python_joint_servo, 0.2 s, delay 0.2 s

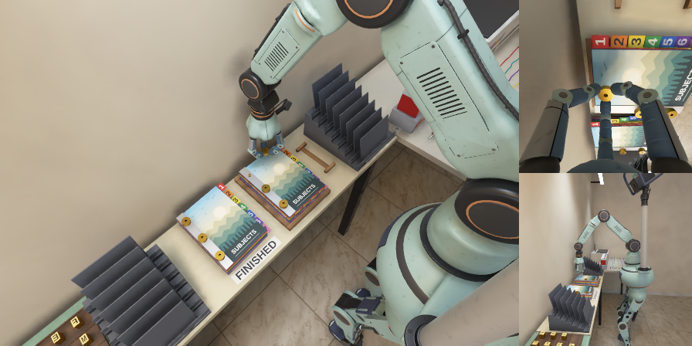R joints -7 38 104 -1 34 -142, 492 65 100, 0 0 -100, -87 50 0, 19, tips 0 -17 147, 15 9 146, -16 9 146. Torso joints 316. Base. Camera 59 434 803, 45 -35 -82, -68 -73 -6
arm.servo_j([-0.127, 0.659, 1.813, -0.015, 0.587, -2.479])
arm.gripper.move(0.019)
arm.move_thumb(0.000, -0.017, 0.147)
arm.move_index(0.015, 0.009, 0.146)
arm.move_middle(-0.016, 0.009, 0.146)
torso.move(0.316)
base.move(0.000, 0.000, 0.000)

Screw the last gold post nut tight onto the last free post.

arm.servo_j([-0.255, 0.681, 1.793, -0.037, 0.587, -2.802])
arm.gripper.move(0.004)
arm.move_thumb(0.000, -0.012, 0.144)
arm.move_index(0.008, 0.004, 0.143)
arm.move_middle(-0.010, 0.006, 0.143)
